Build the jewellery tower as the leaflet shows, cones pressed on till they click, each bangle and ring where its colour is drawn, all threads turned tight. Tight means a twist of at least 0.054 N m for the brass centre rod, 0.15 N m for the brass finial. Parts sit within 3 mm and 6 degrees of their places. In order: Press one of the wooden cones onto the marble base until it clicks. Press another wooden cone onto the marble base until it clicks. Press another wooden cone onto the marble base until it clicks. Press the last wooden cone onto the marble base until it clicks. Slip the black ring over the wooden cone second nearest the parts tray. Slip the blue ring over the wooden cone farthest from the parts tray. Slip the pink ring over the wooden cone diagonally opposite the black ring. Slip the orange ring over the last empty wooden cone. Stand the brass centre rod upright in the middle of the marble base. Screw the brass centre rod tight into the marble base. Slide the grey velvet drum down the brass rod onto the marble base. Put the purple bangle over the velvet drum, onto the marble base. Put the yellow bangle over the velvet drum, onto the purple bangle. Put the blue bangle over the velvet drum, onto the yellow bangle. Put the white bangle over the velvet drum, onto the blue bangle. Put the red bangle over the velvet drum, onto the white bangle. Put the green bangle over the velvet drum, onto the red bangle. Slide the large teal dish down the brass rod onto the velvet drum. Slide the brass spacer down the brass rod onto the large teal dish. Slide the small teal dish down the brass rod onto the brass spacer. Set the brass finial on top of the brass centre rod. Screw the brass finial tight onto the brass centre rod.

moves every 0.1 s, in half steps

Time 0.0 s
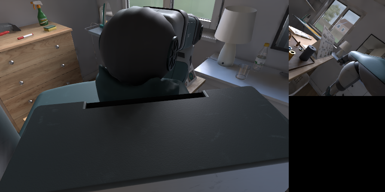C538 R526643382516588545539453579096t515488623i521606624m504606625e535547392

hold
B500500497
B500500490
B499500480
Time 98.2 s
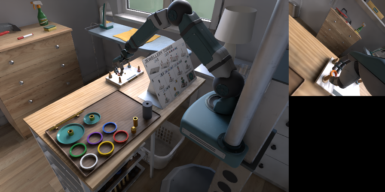C538 R461653509500600500425501567018t515530624i524563625m506563625e538547446

hold
R501500502
R500502500501500502500
R501514502502502503500
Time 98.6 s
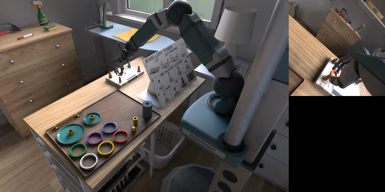C538 R462654509500600500426499567018t515530624i524563625m506563625e538547446

R503528501500504504500
R503538501
R500540500
R500538500
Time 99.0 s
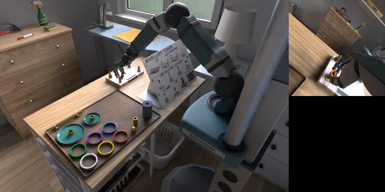C538 R462661509498600500427498568018t515530624i524563625m506563625e536551448

R500534500
R500528500501500502500
R500522500
hold
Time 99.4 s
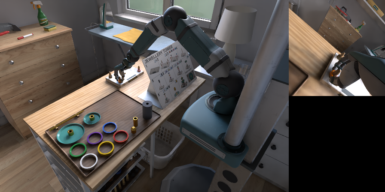C538 R462667509498600501427498568018t515530624i523563625m506563625e534554449

hold
R500500500
hold
Rt500506499i500496499m500497499
Rt500502500i500499500m500499500
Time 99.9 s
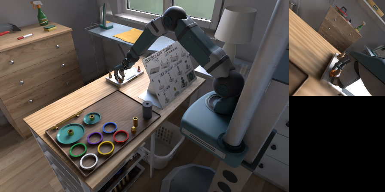C538 R462667509497600501427498568019t515529624i524563625m506563625e534554449

Rt500499500i500501500m500501500
Rt500497500i500503500m500503500
Rt500495500i500505500m500505500
hold
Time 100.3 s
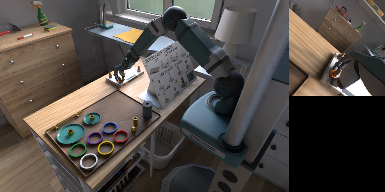C538 R462667509498600501427498568026t515525624i524567626m506567625e534554449

Rt500498500i500504500m500503500
Rm500502500
R500496500t500499500
R500482500
R500462500
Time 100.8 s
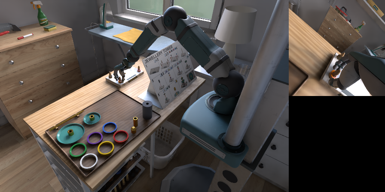C538 R462666509498600501427498568031t515524624i524570625m506570625e534553449

R496448493
R490444480499500503500
R471452455498500508500
R455464429497500514500
